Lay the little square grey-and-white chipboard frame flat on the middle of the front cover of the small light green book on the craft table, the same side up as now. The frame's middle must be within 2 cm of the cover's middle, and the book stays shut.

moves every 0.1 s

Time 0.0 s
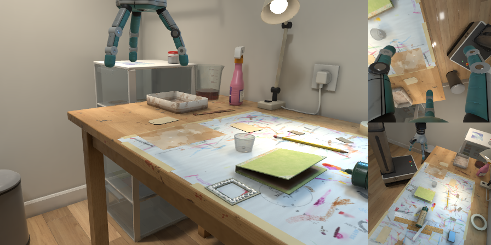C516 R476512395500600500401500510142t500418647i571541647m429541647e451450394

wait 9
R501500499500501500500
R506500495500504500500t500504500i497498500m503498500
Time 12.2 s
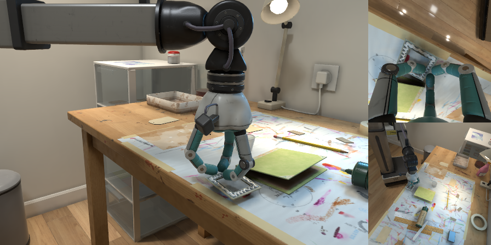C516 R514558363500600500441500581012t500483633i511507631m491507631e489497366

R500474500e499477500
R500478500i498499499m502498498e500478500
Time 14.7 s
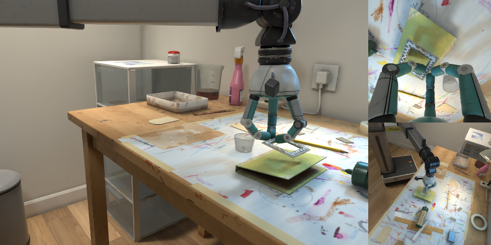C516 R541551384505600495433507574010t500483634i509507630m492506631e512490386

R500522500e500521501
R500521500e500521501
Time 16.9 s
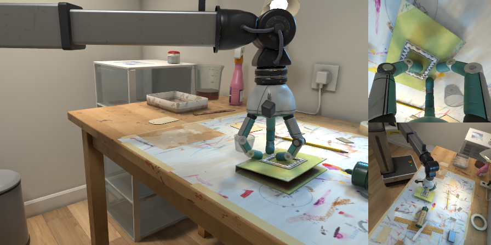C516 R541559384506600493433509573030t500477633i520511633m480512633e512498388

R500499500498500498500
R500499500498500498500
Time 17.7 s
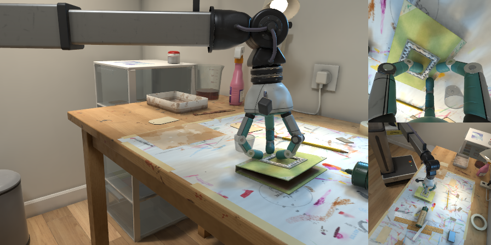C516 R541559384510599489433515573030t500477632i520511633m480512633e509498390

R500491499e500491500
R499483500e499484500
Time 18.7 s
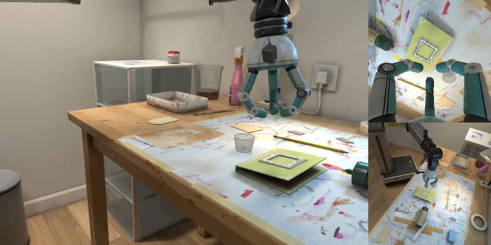C516 R541537384510599489433515573030t500477632i520511633m480512633e509477390

hold
hold
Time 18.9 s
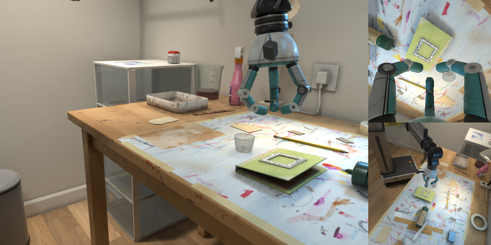C516 R541536384510599489433515573030t500477632i520511633m480512633e509475390

hold
hold
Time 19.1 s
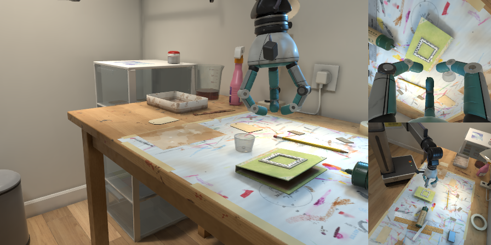C516 R541537384510599489433515573030t500477632i520511633m480512633e509476390

hold
hold
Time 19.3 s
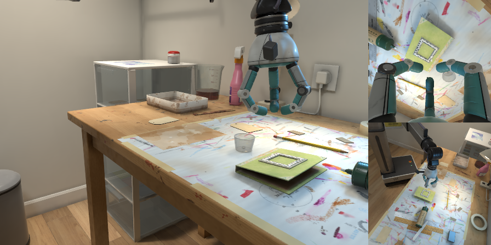C516 R541537384510599489433515573030t500477632i520511633m480512633e509476390

hold
hold
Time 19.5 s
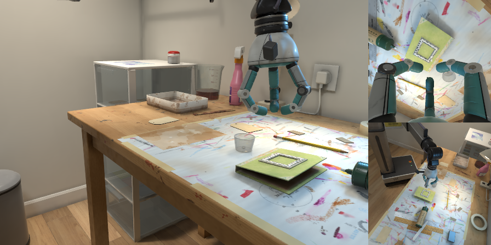C516 R541537384510599489433515573030t500477632i520511633m480512633e509476390

hold
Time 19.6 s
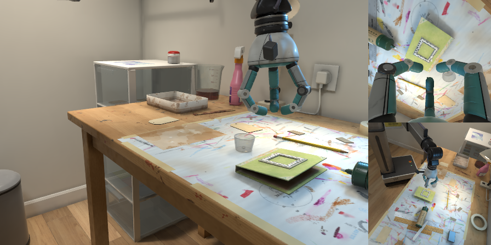C516 R541537384510599489433515573030t500477632i520511633m480512633e509476390

hold
hold
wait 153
done
